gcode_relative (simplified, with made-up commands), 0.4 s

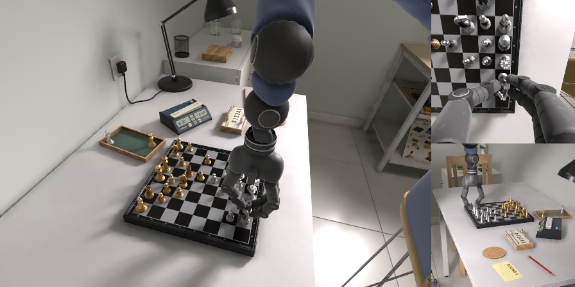R 488 -47 56, -1 0 -100, -100 -7 1, 12, tips 0 -17 177, 15 16 179, -15 20 178. Camera 442 338 532, 26 -74 -62, -93 -36 4

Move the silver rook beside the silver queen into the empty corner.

G91 G1 X0.1 Y-0.4 Z0.5 A0.0 B0.0 C0.0 S8.0
M100 (thumb) 0.0 1.5 -0.3
M100 (index) 0.0 -4.1 -1.3
